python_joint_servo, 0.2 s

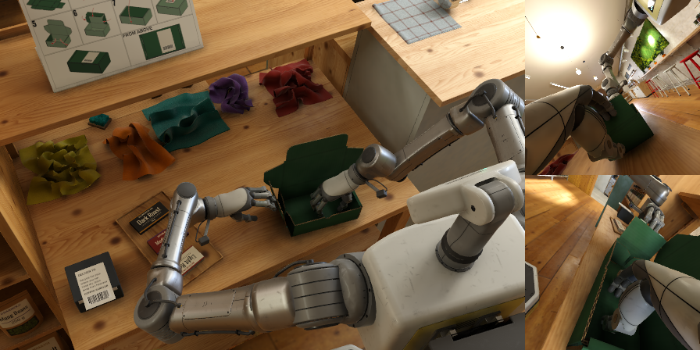R joints 78 39 -124 97 -8 1 80, 509 -31 19, 0 0 -100, 10 99 0, 45, tips 14 20 134, 25 82 135, 6 81 135, -11 81 131. L joints 20 49 -28 91 135 -65 -89, 512 188 91, 0 -70 -71, 0 71 -70, 54, tips 13 -15 134, 25 -86 136, 6 -86 135, -11 -86 131. Torso joints 803. Base. Camera -277 500 1433, 55 -21 -81, -29 -95 5
right.servo_j([1.358, 0.689, -2.167, 1.697, -0.142, 0.012, 1.401])
right.gripper.move(0.045)
right.move_thumb(0.014, 0.020, 0.134)
right.move_index(0.025, 0.082, 0.135)
right.move_middle(0.006, 0.081, 0.135)
right.move_ring(-0.011, 0.081, 0.131)
left.servo_j([0.346, 0.863, -0.492, 1.589, 2.356, -1.141, -1.556])
left.gripper.move(0.054)
left.move_thumb(0.013, -0.015, 0.134)
left.move_index(0.025, -0.086, 0.136)
left.move_middle(0.006, -0.086, 0.135)
left.move_ring(-0.011, -0.086, 0.131)
torso.move(0.803)
base.move(0.000, 0.000, 0.000)

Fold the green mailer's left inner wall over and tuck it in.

right.servo_j([1.335, 0.682, -2.161, 1.677, -0.145, 0.014, 1.392])
right.gripper.move(0.046)
right.move_thumb(0.014, 0.022, 0.134)
right.move_index(0.026, 0.085, 0.136)
right.move_middle(0.006, 0.083, 0.136)
right.move_ring(-0.011, 0.082, 0.131)
left.servo_j([0.362, 0.834, -0.516, 1.645, 2.317, -1.072, -1.505])
left.gripper.move(0.055)
left.move_thumb(0.013, -0.016, 0.134)
torso.move(0.802)
